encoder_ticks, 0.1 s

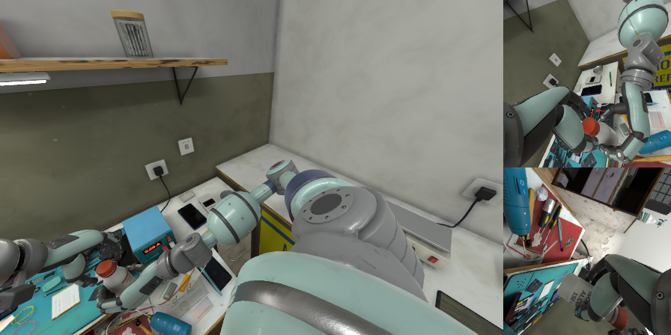R joints 49 55 -88 126 -18 -24 -14, 477 -66 165, 94 22 -27, -27 95 -17, 41, tips 16 16 124, 21 73 125, 4 71 125, -13 68 121. L joints 104 21 -112 106 -97 36 -157, 482 -64 242, 0 1 -100, -38 92 1, 40, tips 15 -19 124, 23 -75 126, 7 -75 125, -10 -40 66. Torso joints 468. Camera 96 -76 653, 42 -71 -56, -85 -52 1
2606,2673,1042,3487,1845,1778,1892,41,16,16,124,21,73,125,4,71,125,-13,68,121,3228,2288,773,3256,946,2453,259,40,15,-19,124,23,-75,126,7,-75,125,-10,-40,66,468

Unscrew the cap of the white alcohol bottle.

2606,2674,1042,3487,1844,1778,1892,26,16,45,117,20,56,121,4,63,123,-12,63,119,3228,2288,774,3256,945,2454,262,40,15,-20,124,23,-75,126,7,-75,125,-10,-41,66,468
